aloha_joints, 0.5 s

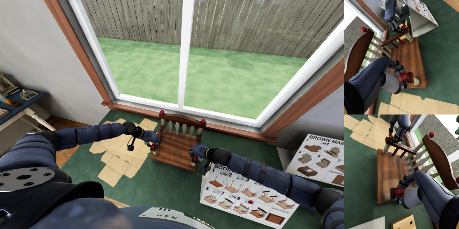R joints 42 39 -86 104 32 -39 24, 413 -53 174, 0 0 -100, 58 82 0, 22, tips 15 27 124, 24 64 125, 6 64 125, -10 43 56, -22 42 51. L joints 36 58 -73 96 88 -34 -50, 423 221 175, 0 0 -100, -33 94 0, 22, tips 15 -29 124, 23 -67 125, 6 -65 124, -10 -43 56, -22 -41 51. Torso joints 929. Base. Head 14 49. Camera 127 18 877, 63 16 -76, 25 -97 0
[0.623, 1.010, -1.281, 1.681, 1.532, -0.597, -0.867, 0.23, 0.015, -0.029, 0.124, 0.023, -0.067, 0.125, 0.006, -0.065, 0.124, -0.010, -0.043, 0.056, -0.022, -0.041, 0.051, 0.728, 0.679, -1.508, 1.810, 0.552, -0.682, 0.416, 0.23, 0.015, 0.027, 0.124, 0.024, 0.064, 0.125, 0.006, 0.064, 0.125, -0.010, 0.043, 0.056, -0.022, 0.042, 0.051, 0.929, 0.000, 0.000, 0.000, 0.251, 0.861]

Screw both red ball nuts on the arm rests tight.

[0.794, 0.771, -1.305, 1.353, 1.767, -1.273, -1.840, 0.07, 0.017, -0.046, 0.119, 0.022, -0.058, 0.123, 0.006, -0.058, 0.122, -0.010, -0.043, 0.056, -0.021, -0.041, 0.051, 0.297, 0.417, -1.125, 1.858, -0.154, -1.350, 1.214, 0.08, 0.018, 0.039, 0.122, 0.023, 0.060, 0.124, 0.006, 0.060, 0.124, -0.010, 0.043, 0.056, -0.021, 0.041, 0.051, 0.930, 0.000, 0.000, 0.000, 0.253, 0.861]
